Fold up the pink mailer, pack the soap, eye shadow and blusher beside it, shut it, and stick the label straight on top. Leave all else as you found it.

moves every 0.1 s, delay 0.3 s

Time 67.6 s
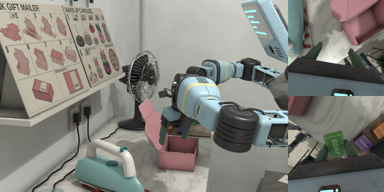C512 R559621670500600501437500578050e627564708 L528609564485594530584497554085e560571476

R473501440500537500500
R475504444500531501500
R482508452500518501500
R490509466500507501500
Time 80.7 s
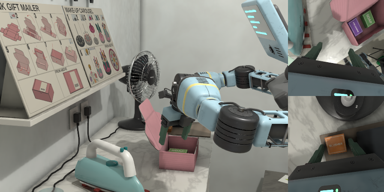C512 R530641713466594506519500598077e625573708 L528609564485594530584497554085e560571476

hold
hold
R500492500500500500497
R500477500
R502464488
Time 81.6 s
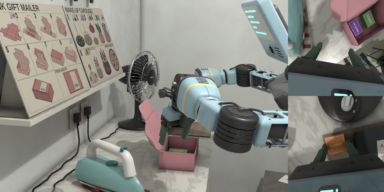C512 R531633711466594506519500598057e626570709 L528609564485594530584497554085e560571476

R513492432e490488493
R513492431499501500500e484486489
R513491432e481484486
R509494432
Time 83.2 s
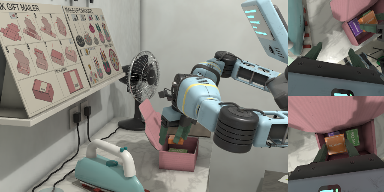C512 R534621603467594507520500598057e589554667 L528609564485594530584497554085e560571476

R500507500
R500520500
R501530500
R501533500e495515498
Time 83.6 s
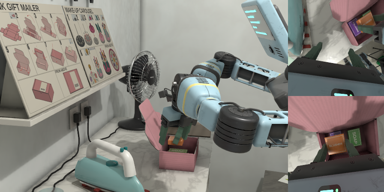C512 R534621603467594507520500598057e588554666 L528609564485594530584497554085e560571476

R501529500e496511497
R501522500
R501513500
R500506500
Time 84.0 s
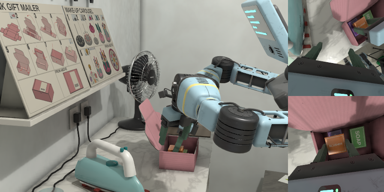C512 R534632603467594507520500598057e587560666 L528609564485594530584497554085e560571476

hold
hold
R500498500500500500523 L495501503502505498500
R500493500 L491501506503510497500
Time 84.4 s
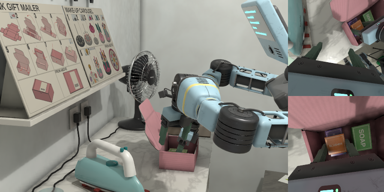C512 R535639603467594507520500598057e586563665 L528609564485594530584497554085e560571476

R500477500 L489501507504512497500e498504504
R501461504 L490500508505513498500e497502507
R503458520500496499500 L491499507505513497500
R506464539499490498500 L490500507504512497500
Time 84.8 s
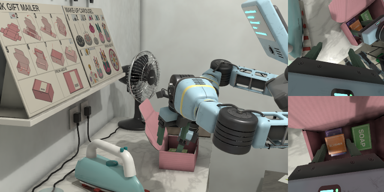C512 R535638603467594507520500598071e586562665 L526610565490594533588493547085e559573477

R506477552498480496500 L490501508504511497500
R505486556498472494500e536504550 L491500508504512498500
R505492556498469493500 L490500506504512498500
R505492555498468493500 L490500506504511498500
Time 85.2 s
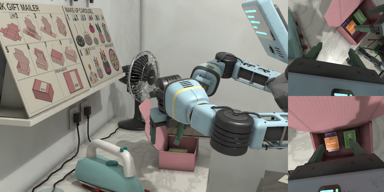C512 R536621611467594504513500599080e593555675 L522610568500592540595487530085e558574480

R506492557498468493500e525522529 L491501506504511497500
R506491558498468494500e521523523 L491500506504511497500
R499493547494467497500e511519513 L491500506504511497500
R488492528488465500500 L491500505504510498500
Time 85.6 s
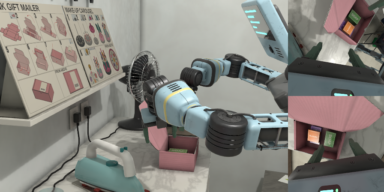C512 R538616635478597489470504595080e607559694 L517610571511589545598482512085e556577486

R481492515484466502500 L492500505503509498500
R480493508484470503500 L493501504502508498500
R482494505485475503500 L494501504502507499500
R484494504486477503500 L495500503502506499500
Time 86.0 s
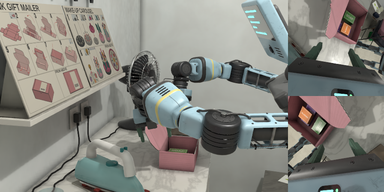C512 R537612655492595471430515569080e613567700 L514610573522585547597478494085e554578493

R485494502487480503500 L496500504502505499500
R489497492492488502500 L500500511
R494500483 L503500518
R496500479 L505499522500500500500
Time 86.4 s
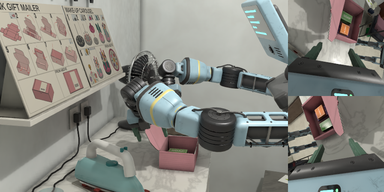C512 R529610658505586449408524532080e603572693 L511610575529583547596476483085e553579500

R496500481501500500500e495496494 L504500520
R497500489 L502500511
L501500503
hold
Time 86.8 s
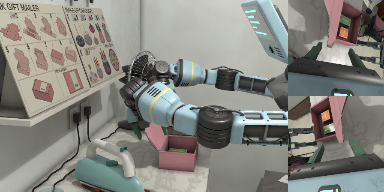C512 R526609652509582444405524520080e598574687 L512610582531582548595476480085e552578507

R500500500
R500500500500500500460 L500500500500500500460
R500500500500500500460 L500500500500500500460
R500500500500500500460 L500500500500500500460
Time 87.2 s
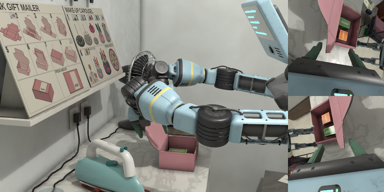C512 R525609649510582444405524520080e597573686 L512610584531582548595476480085e552578509

R500500500500500500460 L500500500500500500460
R500500500500500500460 L500500500500500500460
R500500500500500500471 L500500500500500500465
hold
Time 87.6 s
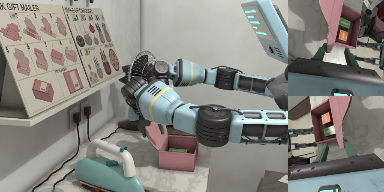C512 R525609649509582444405524520043e597573686 L512610584531582548595476481050e552578509

hold
hold
hold
R500500500500501501500 L501500500500499500500
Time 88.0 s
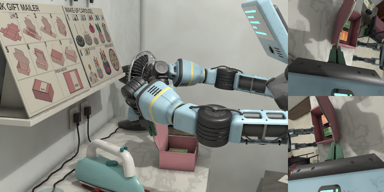C512 R525609649510582444405524520003e597573686 L512610584531582548595476481003e552578509

R502500499502505502500 L503499499499495502500
R506499498503511504500 L506499499499489504500e501498475
R510499496505519505500 L511499500498482506500
R512500495505525506500 L514499501498475507500
R513500493505528506500 L515499502498472507500
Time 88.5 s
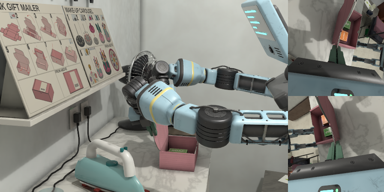C512 R526609649507583445405523523002e598573688 L512610584528583548596477484002e552579506

R512501491505531505500e532488522 L515500503498470507500
R512502490504533505500e526483514 L515500504498468506500
R511502489504533505500e517484508 L515501506499467505500
R510502489503532504500e509487503 L513501507499468505500
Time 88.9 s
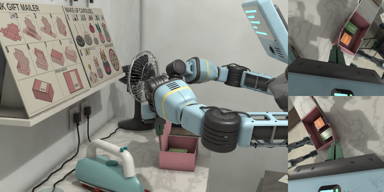C512 R531608647482587453417512555002e612571700 L518609584502587550598488518002e554577492

R508503489503531504500e500487498 L512501508499469505500e496492517
R506503488502531504500e491494494 L511502509500469504500e495494524
R505504488501532504500e482505490 L510502511502468504500
R504504487501535506500 L510503512503466505500
